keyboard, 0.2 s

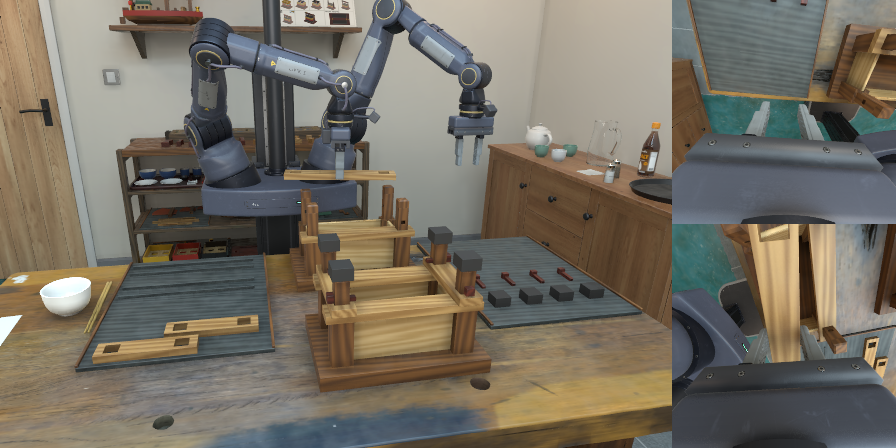R 9 295 1233, -1 100 1, 2 1 -100, 43. L 362 280 1307, 0 100 0, -98 0 -18, 40. Base. Camera 562, 0 34 94, 100 0 0

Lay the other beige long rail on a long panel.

R> d16 f10 w26 q6 x10
